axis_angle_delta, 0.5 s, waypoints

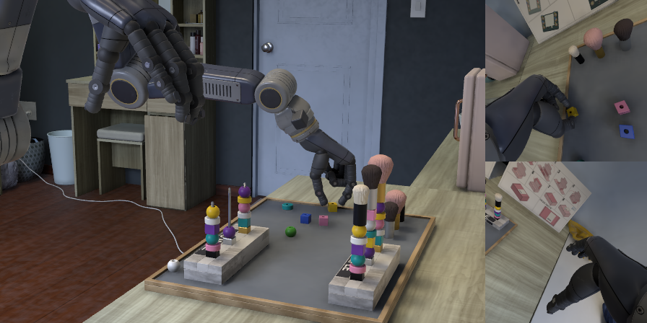R 460 -244 1098, 0 0 -100, 100 0 0, 96, tips 15 -12 123, 21 106 124, 4 106 125, -13 107 122, -28 104 102. L 496 399 836, 0 0 -100, -88 -47 1, 10, tips 15 -29 124, 16 -64 124, 7 -43 73, -10 -40 65, -21 -39 58. Base. Camera 822 -856 1198, -37 90 -22, 92 38 1

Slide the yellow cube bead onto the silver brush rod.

right position: 0.0 0.0 0.0
left position: 0.0 0.0 -0.9; rotation: 0.32 -0.92 0.21 0.1; gripper: 0.5; thumb: 0.0 -0.3 0.0; index: 0.0 0.3 0.0; middle: 0.0 0.0 -0.1; ring: 0.0 0.0 -0.1; little: 0.0 0.0 -0.1
base: 0.0 0.0 0.0
